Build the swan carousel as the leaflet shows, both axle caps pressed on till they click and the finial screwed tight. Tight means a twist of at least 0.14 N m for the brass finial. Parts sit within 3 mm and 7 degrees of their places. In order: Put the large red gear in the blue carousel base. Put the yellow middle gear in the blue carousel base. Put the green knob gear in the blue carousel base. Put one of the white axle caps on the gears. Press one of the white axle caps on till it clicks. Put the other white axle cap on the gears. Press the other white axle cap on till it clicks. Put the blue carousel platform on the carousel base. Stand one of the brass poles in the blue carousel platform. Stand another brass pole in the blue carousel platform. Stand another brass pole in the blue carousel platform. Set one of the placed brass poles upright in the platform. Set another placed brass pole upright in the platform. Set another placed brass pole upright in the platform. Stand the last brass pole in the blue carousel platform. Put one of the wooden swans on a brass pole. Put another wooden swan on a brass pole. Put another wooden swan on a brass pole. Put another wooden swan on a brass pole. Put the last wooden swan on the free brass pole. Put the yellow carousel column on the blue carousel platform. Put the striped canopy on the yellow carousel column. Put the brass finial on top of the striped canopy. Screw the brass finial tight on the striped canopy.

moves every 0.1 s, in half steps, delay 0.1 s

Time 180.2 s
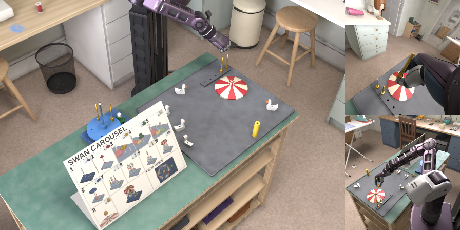C547 R553801627518593532588500452002t513530605i513552606m506538554r491535548l482535544e466734627

hold
hold
hold
hold
hold
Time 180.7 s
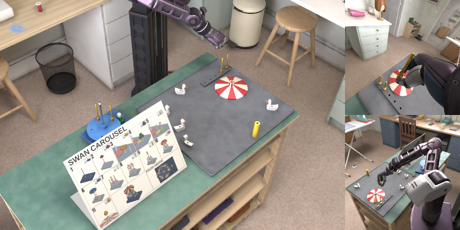C547 R550799628518593533588500452002t513530605i513552606m506538554r491535548l482535544e460732631

hold
R501500504
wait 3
R502500502 B499499500
B497494500
B495488500
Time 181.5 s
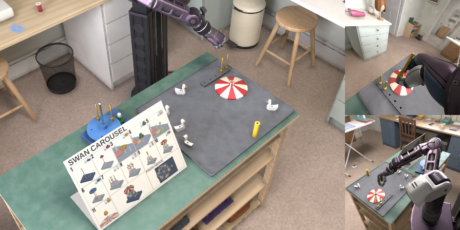C547 R549799629518593533588500452002t513530605i513552606m506538554r491535548l482535544e460731631

B492482500
B489476500
B486469500
B484464500
B481460500
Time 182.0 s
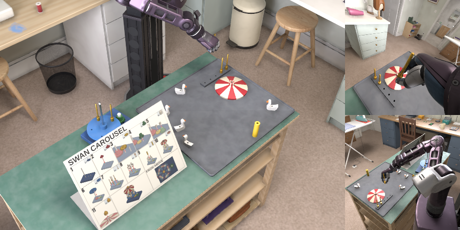C547 R541799621518593533588500452002t513530605i513552606m506538554r491535548l482535544e451732623

B479455500
B478451500
B475446500
B474443500
B473441500
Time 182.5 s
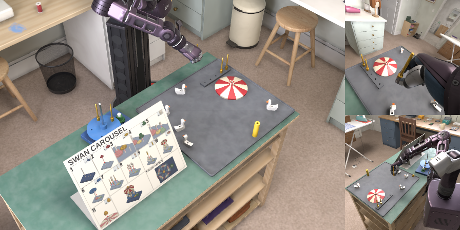C547 R521799602518593533588500452002t513530605i513552606m506538554r491535548l482535544e431732604

B472439500
B472438500
B471438500
B471437500
B471438500
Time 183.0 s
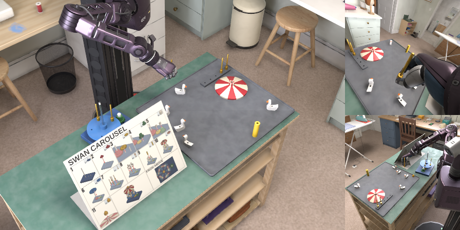C547 R494799577518593533588500452002t513530605i513552606m506538554r491535548l482535544e404732579

B472438500
B473441500
B474443500
B475446500
Rt500508498i502491497 B477450500
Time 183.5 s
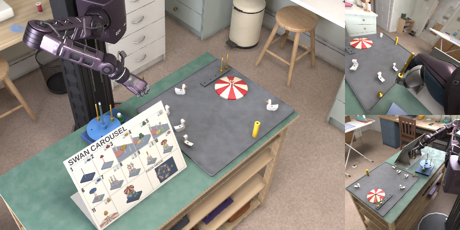C547 R467799552518593533588500452002t513530605i513552606m506538554r491535548l482535544e378731555

B479455500
B481459500
B484464500
B486469500
B488475500
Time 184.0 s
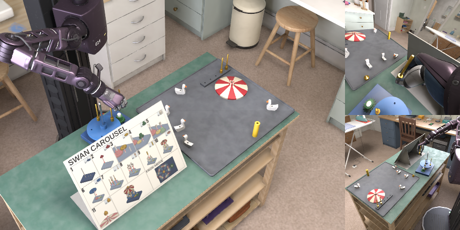C547 R448799534518593533588500452003t513529605i514551605m506538554r491535548l482535544e359731537

B491481500
B495487500
B497494500
hold
hold
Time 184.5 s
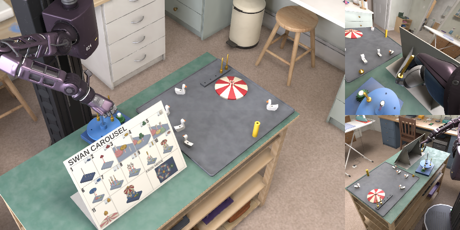C547 R440799527518593533588500452003t513529605i514551605m506538554r491535548l482535544e351731530

hold
hold
hold
hold
hold
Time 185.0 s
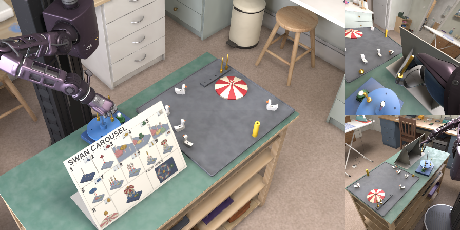C547 R440799528518593533588500452003t513529605i514551605m506538554r491535548l482535544e351732530

R504522501498498500500
R506546501498494500500t502509497
R513576504496488501500
R512596510494484501500
R500596522494482501500
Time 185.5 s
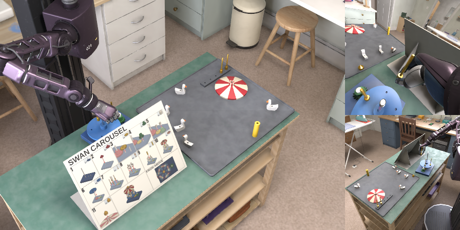C547 R442809528515593532590500457003t513529605i514551605m506538554r491535548l482535544e355735527

R486584531494486501500
R483562528496492499500
R489542518498496498500
R498522509
hold
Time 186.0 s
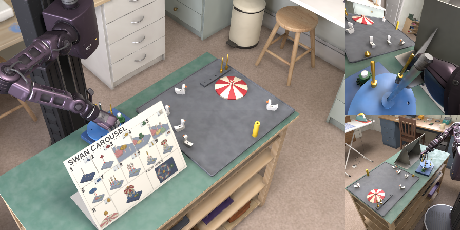C547 R439826533513594531594498465003t513529605i514551605m506538554r491535548l482535544e355750521

hold
R500500502
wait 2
R502506500501500504500
R502512500503500507500
R502514500
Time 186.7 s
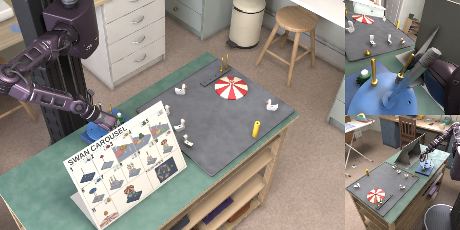C547 R439827533512594531594499465003t513529605i514551605m506538554r491535548l482535544e356751520

R500512502
R500508502
hold
hold
hold
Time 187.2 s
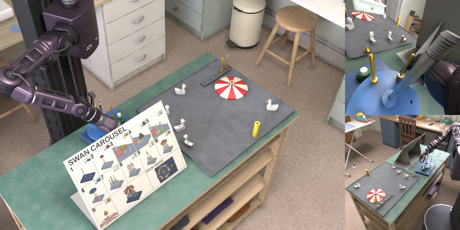C547 R439830533510594532594502466003t514529605i514551605m506538554r491535548l482535544e357753519

R500504502
R500508502
hold
hold
hold
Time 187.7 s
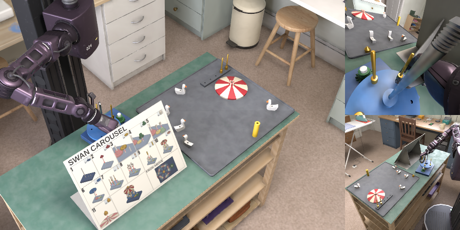C547 R439831532510594532594502466003t514529605i514551605m506538554r491535548l482535544e357754519

R503498504t500504499i500496499
R503496504t499500500i500499500
Rt500498500i500502500
Rt500496500i500504500
Rt500490500i500509500m500500502r500500501l500500501
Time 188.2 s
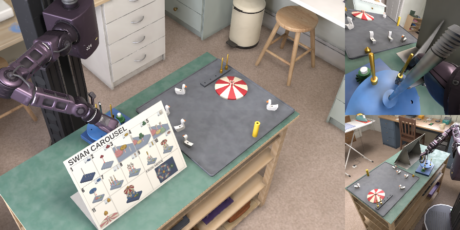C547 R440831533510594532594502466005t513527605i514553605m506538554r491535548l482535544e357754519

Ri500507500m500499505l500499503
Rt499494500i499504500m500500505r500499505
Rm499500505r500500504l501498504
Rm499500504r500500503l501499503
R500492500t500502500i500498500r500500502
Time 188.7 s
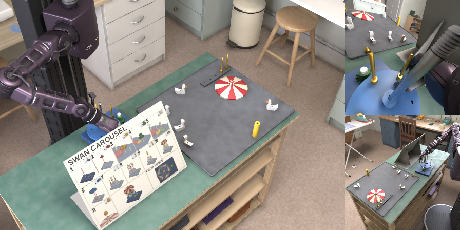C547 R440831533510594532594502466018t513518605i513560605m505537560r491535552l482533548e357754519

R497480494l500500502
R496470489m500500501r500500502
R497466482
R499464484r500500501
R499464492r500499501
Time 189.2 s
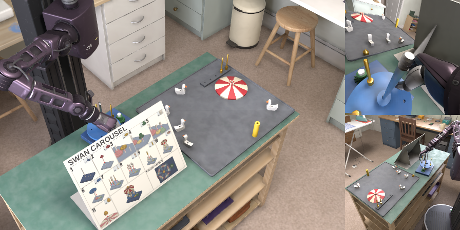C547 R439825530510594532594502465015t513520605i513558606m505537562r491535555l482533550e358747521

R498470500
R499484504
hold
hold
hold
Re491514498
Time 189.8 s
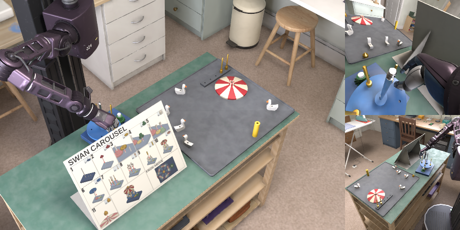C547 R438820529510594532594502466015t513520605i513558606m505537562r491534556l482533550e359738523

Re477532496
Re471544495
Re473546495
Re475542497
Re479540498
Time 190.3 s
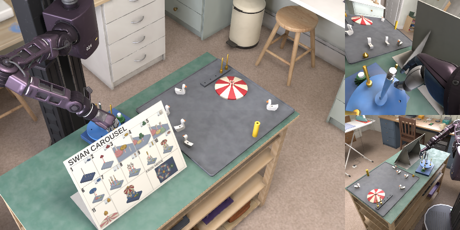C547 R438820529510594532594502466015t513520605i513558606m505537562r491534556l482533550e354745523

Re484536499
hold
hold
hold
R500484488t500499500i500501500
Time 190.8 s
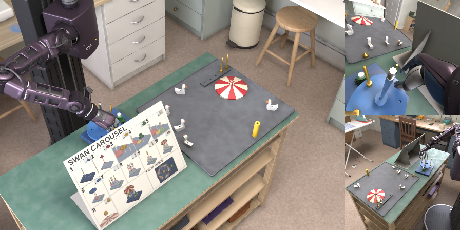C547 R438820529510594532594502466015t513520605i513558606m505537562r491534556l482533550e351751522

R499464476e489492508
R502430479
R509406492
R516392511
R519396523
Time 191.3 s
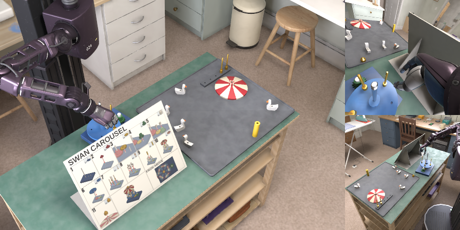C547 R439808525510594532594502465016t513519605i513559606m505537562r491534556l482533550e348748524

R504414524
R489436518
R486464511
hold
hold
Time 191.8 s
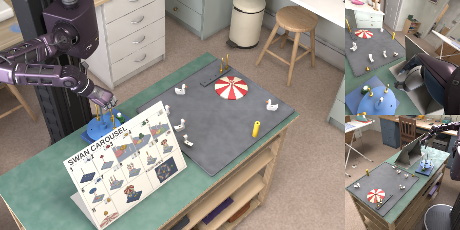C547 R438789529510594532594502465016t513519605i513559606m505537562r491534556l482533550e345745527

hold
hold
hold
hold
B501506502
B503516505
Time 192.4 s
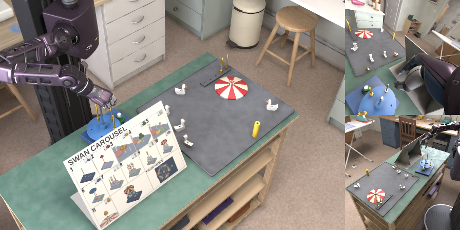C547 R438789529510594532594502466016t513519605i513559606m505537562r491534556l482533550e345745527

B505527508
B507538512
B508547515
B509555517
B510560518
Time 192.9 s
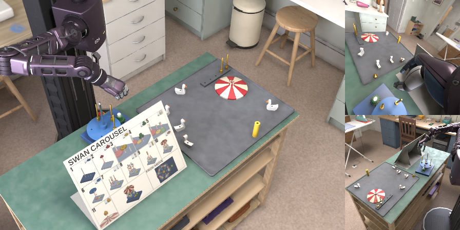C547 R451789545509594532595502469016t513519605i513559606m505537562r491534556l482533550e358745540

B511564519
B511565520
B511564520
B510561519
B510558518
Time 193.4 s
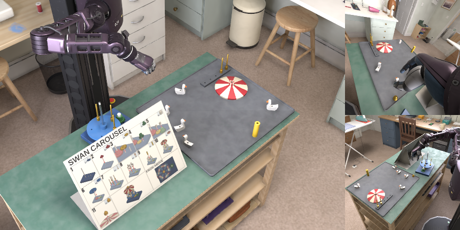C547 R475789580506594533597502476016t513519605i513559606m505537562r491534556l482533550e383745568

B509551516
B507542513
B506533511
B504522507
B502510503
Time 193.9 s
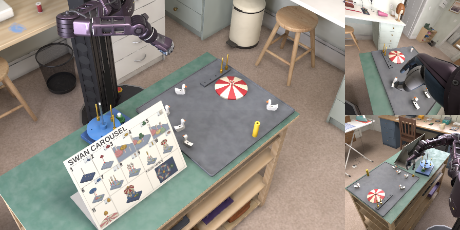C547 R492789608505594533598502481016t513519605i513559606m505537562r491534556l482533550e400745590

hold
hold
hold
hold
hold
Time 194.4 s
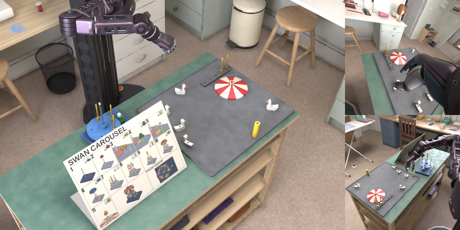C547 R493789610505594533598502482016t513519605i513559606m505537562r491534556l482533550e402745593

hold
hold
R511508494
R526518485
R550540482
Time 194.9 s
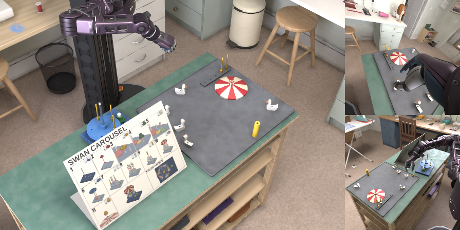C547 R494789610505594533598502482016t513519605i513559606m505537562r491534556l482533550e402745592

R568558485500502500500
R582570493502502498500
R587570500502504498500
R589568509
R591562517500504498500
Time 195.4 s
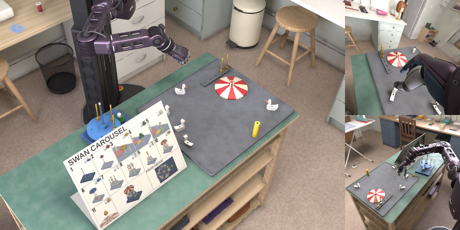C547 R510803606505594534598502481016t513519605i513559606m505537562r491534556l482533550e419768585

R593556527500504498500
R592552533
R591548542502502498500
R592544546502502498500
R590542554
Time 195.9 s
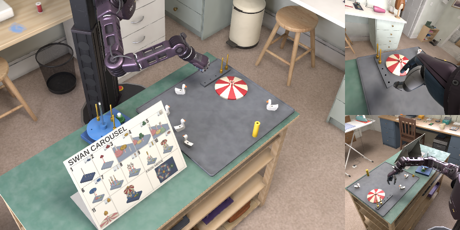C547 R532817613506593536598501479016t513519605i513559606m505537562r491534556l482533550e443794590

R587538559500504498500
R577538563
R567540563
R544542551
R523538534499502496500
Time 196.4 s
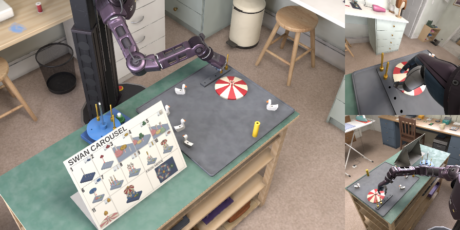C547 R553828626507593537597501477016t513519605i513559606m505537562r491534556l482533550e462803602

R507524517
R501510508500500498500
hold
hold
hold
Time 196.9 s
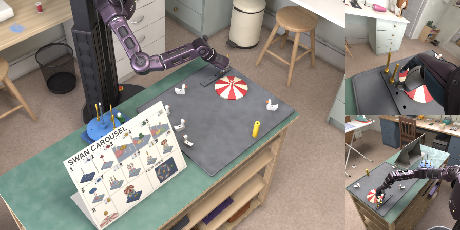C547 R556833631509593537597500477016t513519605i513559606m505537562r491534556l482533550e465806605

hold
hold
R498496500
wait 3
R498518513t500503499i500499499
R500538520t500508499i500494499m500500499r500500499l500500499
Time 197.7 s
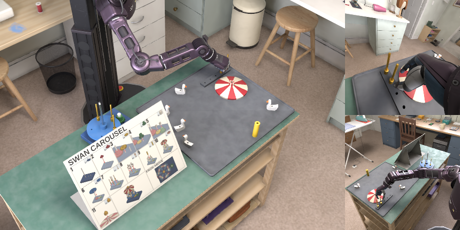C547 R556833631509593537597500477016t513519605i513559606m505537562r491534556l482533550e465806605

R500544522t500502500i500499500m500500501r501500500l501500500
R501534516t500504499i500497500m500500499r500500499l501500499
R502522512t500498500i499500500m500500501r500500501l501500500
R500514508t500498500
R499506504
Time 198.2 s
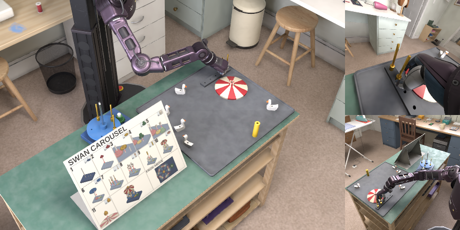C547 R556841634509593537597500477009t513525604i513556605m505537562r492534555l482533550e465810607

hold
hold
Rt500505500i500496500
hold
hold
Rt500504500i501496500
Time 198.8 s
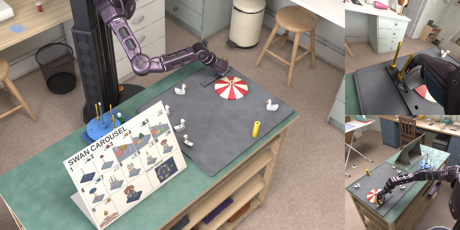C547 R556842635509593537597500477007t513525604i513554605m505537562r492534556l483533550e464810608

Rt500504500i501496500
Rt500502500
Rt500503499i500497499r500500499
Rt501507497i501493497m500500497r500500497l500500498
hold
R498494502t501508498i501493498l500500498
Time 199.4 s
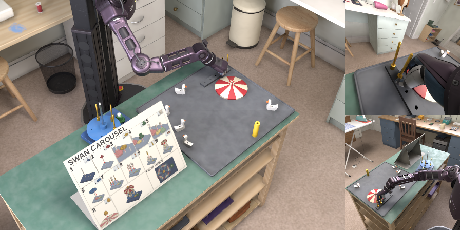C547 R556842635509593537597500477003t513528604i513551605m505537561r492534554l482533549e464810608

R498486502m500500497r500500498l500500498
R500476502r500500498
R500470502m500500497r500500498l500500498
R498478502
R498488502m500500497r500500498l500501498
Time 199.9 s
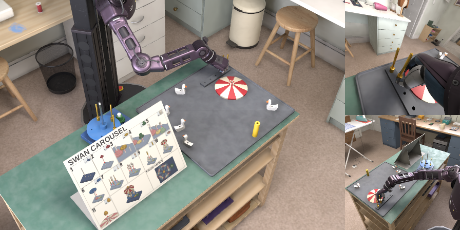C547 R556838635509593537597500477003t513529604i513551605m505537557r492533551l482533546e465809607

hold
hold
hold
R498474511500502500500r500501499l500501499
R495448515500504500500
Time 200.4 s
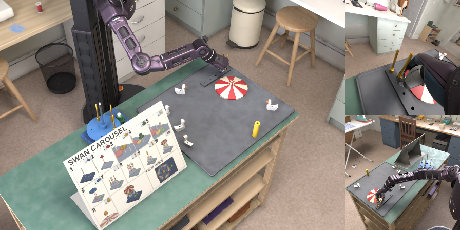C547 R556837635509593537597500477003t513529604i513551605m505537555r492533550l482534544e465808607

R487422496500510498500
R476414470500516498500
R466420441498522500500r500501499e470446451
R461432424498524500500e459432443
R455446413500526500500e445440447
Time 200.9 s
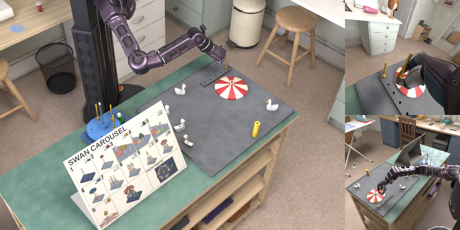C547 R551819628514593534593499464003t513529604i513551605m505537555r492535548l482535544e463801601

R450452408500528500500
R448462408500530500500
R446466407498532500500
R444470409498532500500
R440470410500532500500
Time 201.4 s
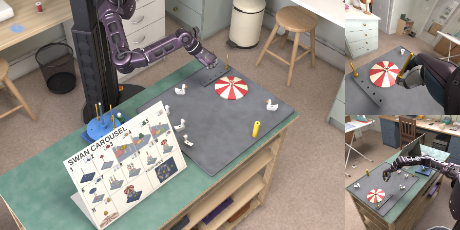C547 R539809604523593529581499442003t513529604i513551605m505537555r492535548l482535544e448789590

R436474410500534500500
R434476411498534500500
R433480413498534500500
R431482413498534500500
R429484416498534500500
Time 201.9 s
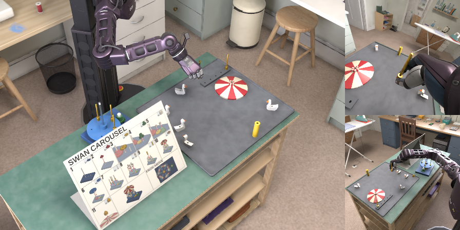C547 R524803581531593521561498421003t513529604i513551605m505537555r492535548l482535544e431778585

R427484416498532502500
R424486421500530502500
R422488419498530500500
R418490422498528500500
R417490426498526500500
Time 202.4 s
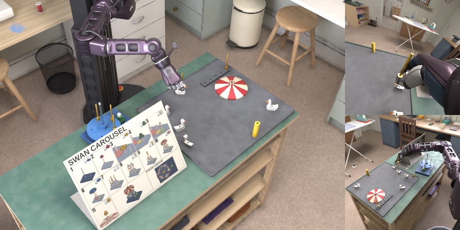C547 R505800560535593512538497407003t513529604i513551605m505537555r492535548l482535544e414762586

R415492429498524500500e453450521
R413496429498522500500
R412498433500514500500
R410500436
R407502438
